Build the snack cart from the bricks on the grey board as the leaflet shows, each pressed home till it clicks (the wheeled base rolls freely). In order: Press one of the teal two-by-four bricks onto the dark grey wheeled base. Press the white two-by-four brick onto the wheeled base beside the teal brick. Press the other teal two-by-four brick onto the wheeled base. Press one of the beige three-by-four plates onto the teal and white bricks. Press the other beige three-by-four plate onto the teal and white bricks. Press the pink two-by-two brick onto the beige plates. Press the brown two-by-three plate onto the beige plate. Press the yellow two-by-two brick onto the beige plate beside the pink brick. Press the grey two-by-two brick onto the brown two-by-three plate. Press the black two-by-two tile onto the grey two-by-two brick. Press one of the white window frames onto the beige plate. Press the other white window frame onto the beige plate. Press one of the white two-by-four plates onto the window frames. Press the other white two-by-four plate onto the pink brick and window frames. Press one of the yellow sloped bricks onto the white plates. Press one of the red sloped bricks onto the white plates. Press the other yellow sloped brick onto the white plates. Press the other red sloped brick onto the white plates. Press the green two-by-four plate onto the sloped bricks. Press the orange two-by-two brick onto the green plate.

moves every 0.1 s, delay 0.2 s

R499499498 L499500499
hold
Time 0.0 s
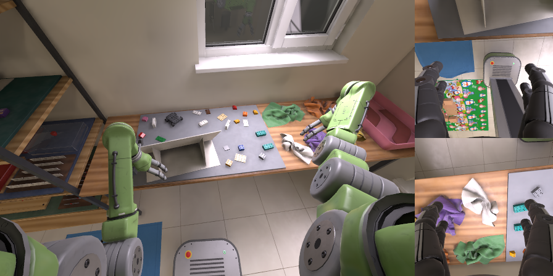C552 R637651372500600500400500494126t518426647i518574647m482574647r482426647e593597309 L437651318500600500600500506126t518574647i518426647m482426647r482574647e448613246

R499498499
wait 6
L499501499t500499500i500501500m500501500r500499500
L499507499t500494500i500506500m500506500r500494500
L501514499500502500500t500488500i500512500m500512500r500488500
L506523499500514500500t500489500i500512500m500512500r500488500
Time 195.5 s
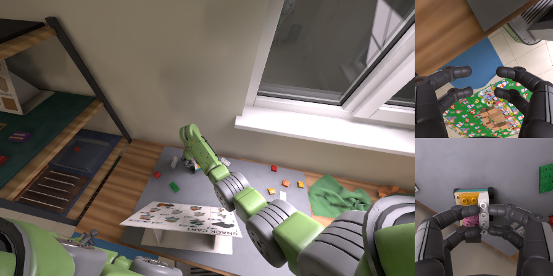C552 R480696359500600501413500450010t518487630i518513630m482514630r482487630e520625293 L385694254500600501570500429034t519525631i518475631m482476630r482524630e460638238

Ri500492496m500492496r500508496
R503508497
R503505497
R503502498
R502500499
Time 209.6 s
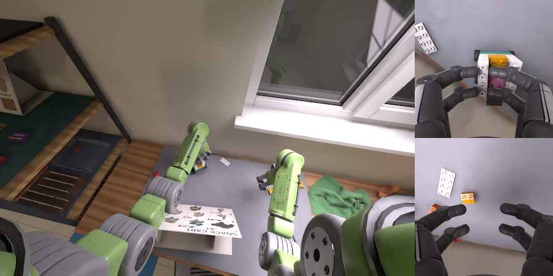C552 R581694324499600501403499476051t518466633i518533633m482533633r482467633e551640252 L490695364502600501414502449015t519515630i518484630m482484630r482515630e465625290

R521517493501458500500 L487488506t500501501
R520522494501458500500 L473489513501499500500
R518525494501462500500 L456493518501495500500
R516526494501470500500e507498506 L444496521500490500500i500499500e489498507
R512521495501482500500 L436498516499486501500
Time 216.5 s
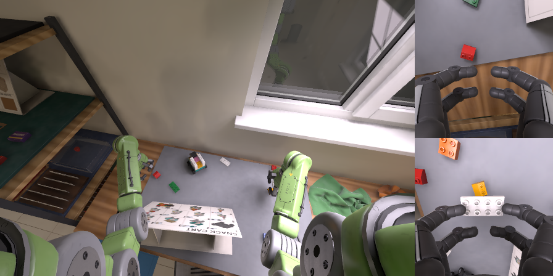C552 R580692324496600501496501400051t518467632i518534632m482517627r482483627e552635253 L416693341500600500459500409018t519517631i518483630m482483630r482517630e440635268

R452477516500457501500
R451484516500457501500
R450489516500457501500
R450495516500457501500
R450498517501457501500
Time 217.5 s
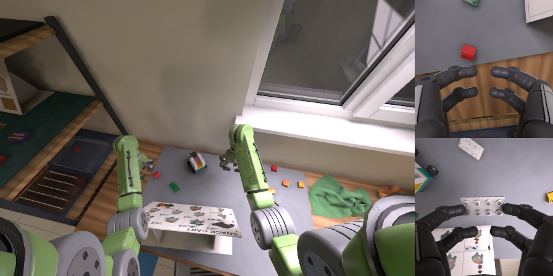C552 R528678341499600496600500493051t518467631i518534632m482517627r482483627e544624269 L416693341500600500459500409018t519517631i518483630m482483630r482517630e441635268

R443519519500468502500
R450518517501481501500
R459516513502493501500
R472511509
R484507505
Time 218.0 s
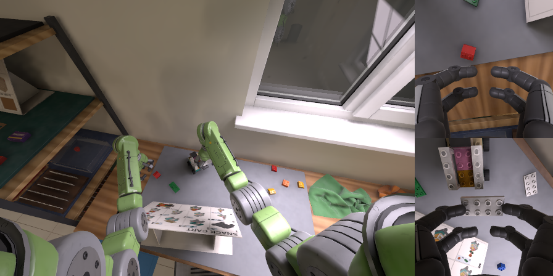C552 R499686351502600495586501550051t518467631i518534632m482517627r482483627e531621284 L416693341500600500459500409018t519517631i518483630m482483630r482517630e441635268

R493503502
hold
hold
hold
hold
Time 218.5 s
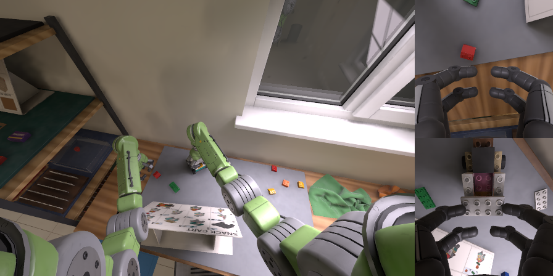C552 R490690354501600496586501551051t518467631i518534632m482517627r482483627e526621288 L416693341500600500459500409018t519517631i518483630m482483630r482517630e441635268

hold
R502500500
hold
R502499499
hold
hold
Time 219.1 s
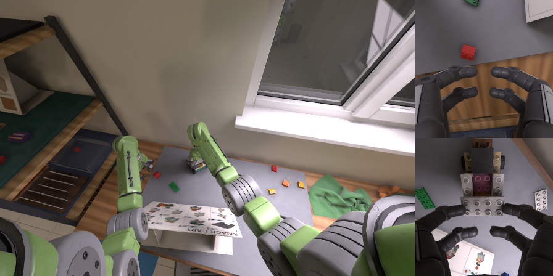C552 R490690354501600497586501551051t518467631i518534632m482517627r482483627e526621288 L416693341500600500459500409018t519517631i518483630m482483630r482517630e441635268

R501500498
R501501497
R501502497
R501502499
R501502499t500510495i500487496
R501502499
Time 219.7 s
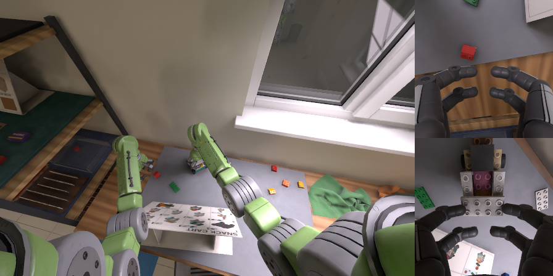C552 R490691354501600497586501551051t518467631i518534632m482517627r482483627e526621288 L416693341500600500459500409018t519517631i518483630m482483630r482517630e441635268

R501503499
R501503499
R502505498499500499500
R502508497497500498500
R502510497
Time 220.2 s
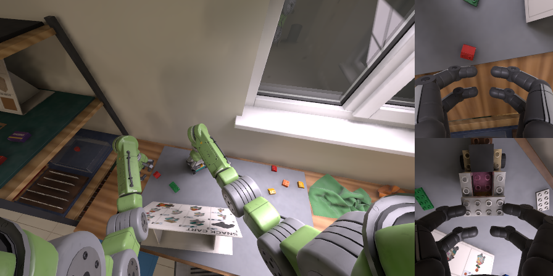C552 R490692354501600497586501551051t518468630i518535632m482517627r482483627e526622288 L416693341500600500459500409018t519517631i518483630m482483630r482517630e441635268

R503511497
R503511496
hold
R503507496t500508499i500484496
R503504497
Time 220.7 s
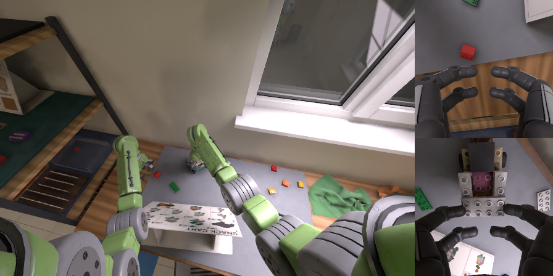C552 R490693355502600496586500551052t518468629i518535630m482517627r482483627e525621290 L416693342500600500459500409018t519517631i518483630m482483630r482517630e441635269

R503502498499500500500
R502499498500500501500
hold
hold
Rt500507498i500489497 L500492501
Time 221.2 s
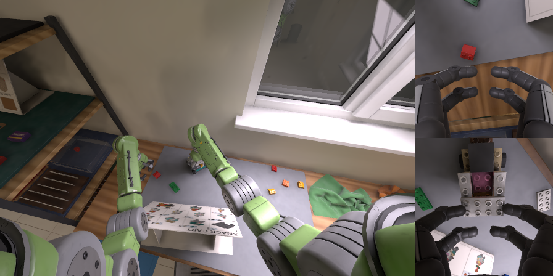C552 R490693354501600496586501551051t518467630i518534631m482517627r482483627e526621288 L416694341500600500459500409018t519517631i518483630m482483630r482517630e441635268

Rt500502499i500496499 L499486504
Rt500499501i500500501m500501500r500499500 L498480507
R501498499t500499502i500502502m500502500r500498500 L498477509
R501495499t500498504i500503504m500503500r500497500 L496472514
R501492500501500500500i500504504m500503500r500497500 L495471517
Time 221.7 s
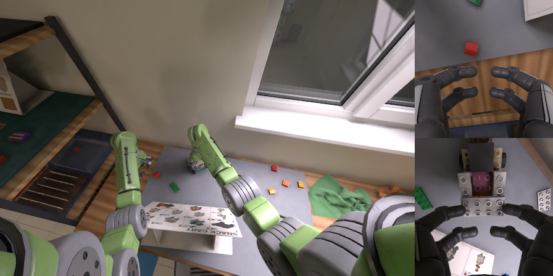C552 R490693354501600496586501551051t518467630i518534631m482517627r482482627e526621288 L415687343500600500459500409018t519517631i518483630m482483630r482517630e440633270

R500488500t500495507i500505507m500510501r500490501 L496480513
R501486499500502500500t500492512i500508512m500521516r500480516 L499491505
R506484502499509500500t500488511i500509510m500522519r500479519 L504500490
R512485505498518499500t500493507i500504507 L508505478
R513485506498529499500i500499502m500508506r500492506 L508506477
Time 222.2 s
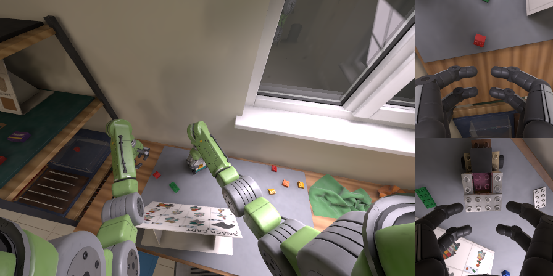C552 R490688354501600496587501549069t518459642i518544643m482532637r482467636e526620287 L413678349500600500459500409018t519517631i518483630m482483630r482517630e438627277

R513487505497537499500 L506506483
R512489505496541500500t500501500 L504503491
R511490506496542500500
R511491506496542500500
R511492505496542501500
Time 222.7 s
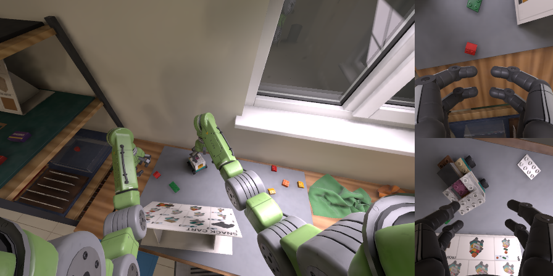C552 R496681357498600491600501491075t518455647i518545647m482545647r482455646e528619292 L416681341500600500459500409018t519517631i518483630m482483630r482517630e440631269

R511492504497542502500
R511492503497542502500
R511493503497542503500
R511494504498542503500
R511495504498542504500
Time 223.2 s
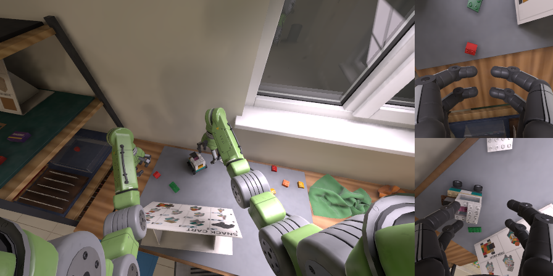C552 R501677360487599490565501424074t518455647i518545647m482545647r482455646e533620293 L416681341500600500459500409018t519517631i518483630m482483630r482517630e441631269

R511495504499542504500
R511496503500542504500
R511496503500542504500
R511497503500542504500
R511498504501542504500
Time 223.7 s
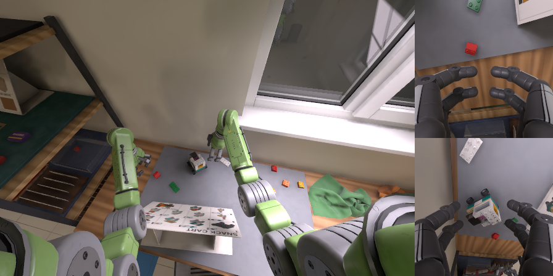C552 R507675363476597504485501401074t518455647i518545647m482545647r482455646e539628286 L416681341500600500459500409018t519517631i518483630m482483630r482517630e440631269

R511501503502542503500
R510501504502542503500
R509503504503542503500
R509504504503542503500
R509506503504543502500
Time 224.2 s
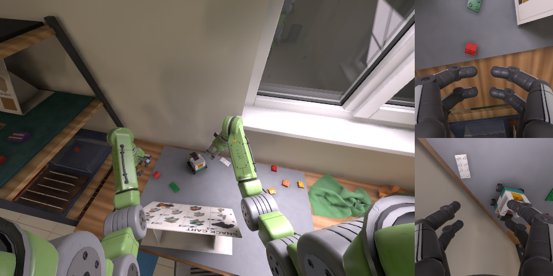C552 R512675366480595523426500433074t518455647i518545647m482545647r482455646e541633280 L416681341500600500459500409018t519517631i518483630m482483630r482517630e440631269

R509508503504543501500
R509510504504542501500
R508511505504542500500e496503500 Le500495500
R509517505504540499500e492501507
R512524506503535499500e493500509
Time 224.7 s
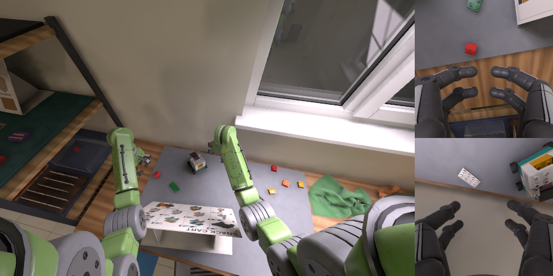C552 R517679369502593537400500504074t518455647i518545647m482545647r482455646e540637274 L416681341500600500459500409018t519517631i518483630m482483630r482517630e440631269

R517538509502522500500
R520549510
R520550509
R516542507
R511529504
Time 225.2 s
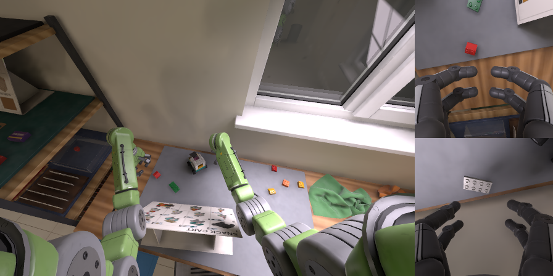C552 R525698374518592536410501544074t518455647i518545647m482545647r482455646e538638278 L416681341500600500459500409018t519517631i518483630m482483630r482517630e441630269

R507517502
R503507500501500500500
hold
hold
hold
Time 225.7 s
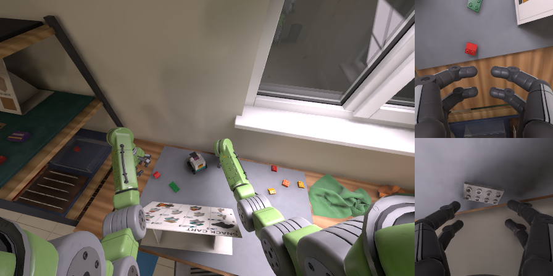C552 R529709376518591536410500544074t518455647i518545647m482545647r482455646e539638280 L416681341500600500459500409018t519517631i518483630m482483630r482517630e440630269

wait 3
L502500499
hold
L501499499
hold
hold
R501501498
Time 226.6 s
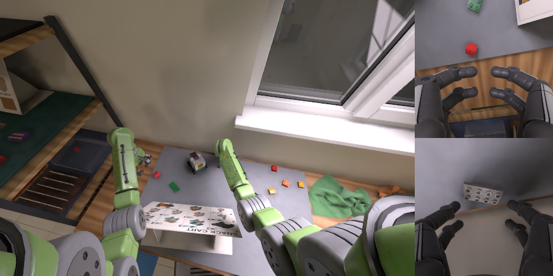C552 R529709376518591536410500544074t518455647i518545647m482545647r482455646e539638280 L416681341500600500459500409018t519517631i518483630m482483630r482517630e441630269

R500504496
R500506496
R500506498
R501506500
R501505500
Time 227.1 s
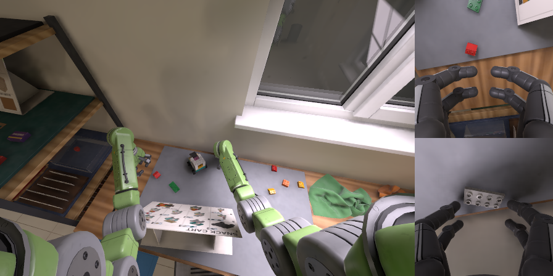C552 R529711375518591536410500544074t518455647i518545647m482545647r482455646e539639279 L416681341500600500459500409018t519517631i518483630m482483630r482517630e441630269

R501504499
R501503498
R501503498
hold
hold
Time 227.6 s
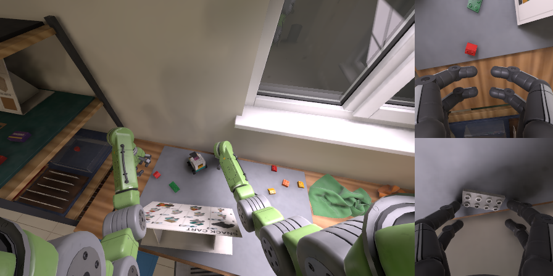C552 R529712376518591537410500544074t518455647i518545646m482545647r482455646e539639280 L416681341500600500459500409018t519517631i518483630m482483630r482517630e441630269

Rt500505494i500494493m500495494r500506494
Rt500509489i500489486m500489486r500511486
Rt500511488i500492493m500491491r500509491
Rt500507498i500496500m500496500r500504500
Rt500504501i500495501m500496501r500504501
hold
Rm500496499
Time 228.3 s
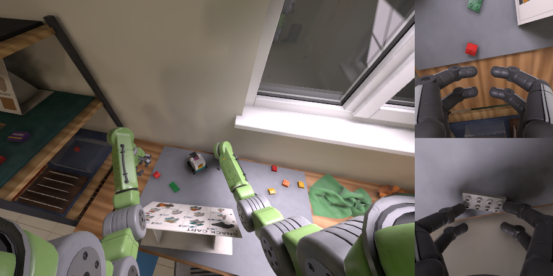C552 R529713375518591536410500544054t518466637i518536639m482535639r482465638e539639280 L416681341500600500459500409018t519517631i518483630m482483630r482517630e441630268

Rt500502499m500498499r500502499
R499500498t500503498i500496498m500498499r500502499
R497500497
R492500494t500504498i500496498m500499499r500501499
R487499491t501505498i500496498m500499499r500501499
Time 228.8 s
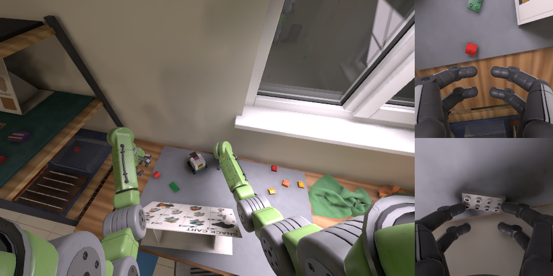C552 R529713375518591536410500544053t518465638i518534638m482530637r482470637e539639280 L416681341500600500459500409018t519517631i518483630m482483630r482517630e441630269

R483499489t501505498i500495498m500498498r500502498
R480499488t500505498i500494498m500498498
R480499488t500504497i500493497r500502498
R482500489t500505497m500499498
R486500490
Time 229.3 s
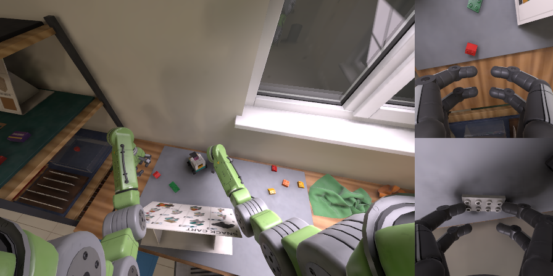C552 R520713370518591536410500544053t518466636i518534637m482528635r482472635e537640277 L416681341500600500459500409018t519517631i518483630m482483630r482517630e441630269

R490500493t500504498i500494497m500501499r500499499
R495499496t500503499i500495498m500503500r500497500
R498499498t500502500i500496499m500504501r500496501
Ri500497499m500504501r500496501
Rt500503499i500496499m500502501r500498500
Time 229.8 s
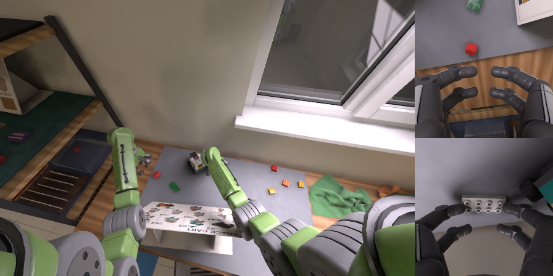C552 R515713367518591536410500544054t519465635i518535635m482528633r482472633e535640275 L416681341500600500459500409018t519517631i518483630m482483630r482517630e441630269

Rt500505498i500493498m500497499r500503499
Rt500503499i500497499m500498499r500502499
Rt500500501i500499500m500499500r500500501
Rt500498502i500501502m500502502r500498502
Rt500497503i500502503m500503504r500497504
Rt500496504i500505506m500506506r500494506
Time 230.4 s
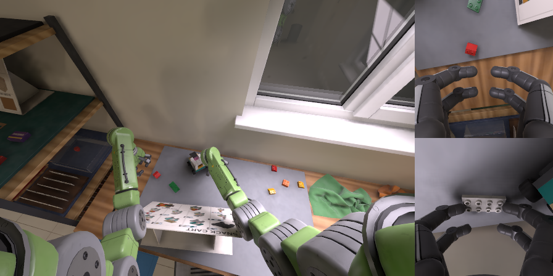C552 R515713367518591536410500544054t519465636i518535635m482529634r482471634e535640275 L416681341500600500459500409018t519517631i518483630m482483630r482517630e441630269

Rt500493509i500509509m500512511r500488511
Rt500490508i500511508m500514509r500486509
Ri500507505m500511506r500489506
Ri500507503
Rt500487501
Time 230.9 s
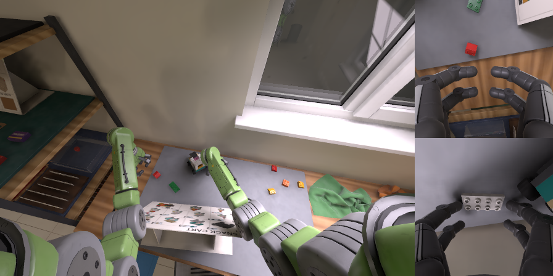C552 R514713367518591537410500544070t519457645i518543645m482544646r482456646e535640275 L416681341500600500459500409018t519517631i518483630m482483630r482517630e441630269

Ri500505501m500501500r500499500
R501503499500500500500t500498500
Ri500502500m500498500r500502500
Rt500507500i500505500m500501500r500500499
Ri500506500r500499500
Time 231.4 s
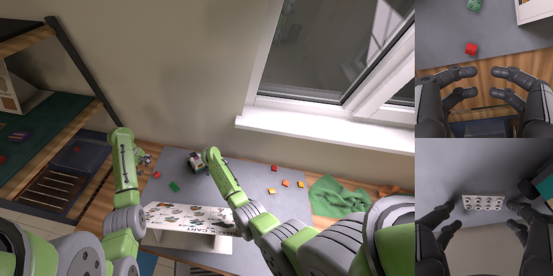C552 R514712367517591537410499544081t519447647i518544646m482548647r482452647e535640275 L416681341500600500459500409018t519517631i518483630m482483630r482517630e440630269

Rt500505500i500507501m500501500r500499500
Rt500504500i500507501
R500501499t500504500i500508501
R500500499i500509500
R500497499t499500500i500510500
R500492499t500498500
R500486499i500501500
R501484499i500496500
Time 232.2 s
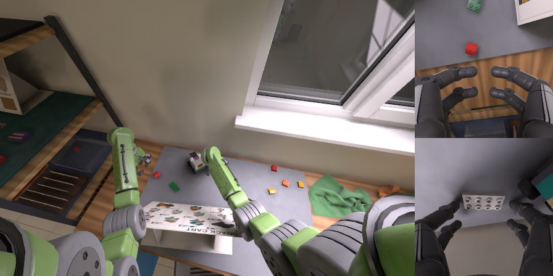C552 R514712367517591537410500544081t518454647i518551647m482548647r482452647e535640275 L416681341500600500459500409018t519517631i518483630m482483630r482517630e440630269

R501484499i500495500
R501488499
hold
Ri500499500
hold
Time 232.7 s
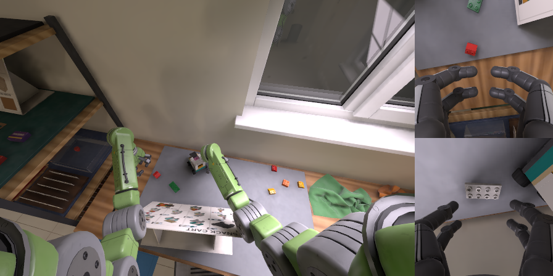C552 R514705367518591537410500544081t518452647i518549647m482548647r482452647e536640274 L416681341500600500459500409018t519517631i518483630m482483630r482517630e441630269

hold
R501501500495501502500t500505499i500494499m500495498r500506498
R502505501490502505500t500510493i500489492m500489491r500511491
R503508502484504509500t500511490i500488488m500488487r500513487
R504510502480505511500t500506492i500495493m500495493r500505493
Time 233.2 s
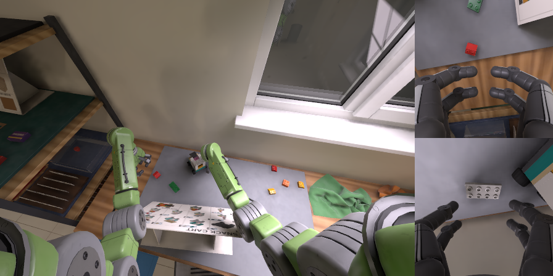C552 R515705367517592534410500544079t518453646i518547646m482547646r482453646e535639275 L416681341500600500459500409018t519517631i518483630m482483630r482517630e441630269

R503507503482505510500t500503494i500496493m500497494r500503494
R502505501488503507500t500502497
R501502499494501504500i500498497
Rt500501498
Rt500501503i500497499m500496499r500503499
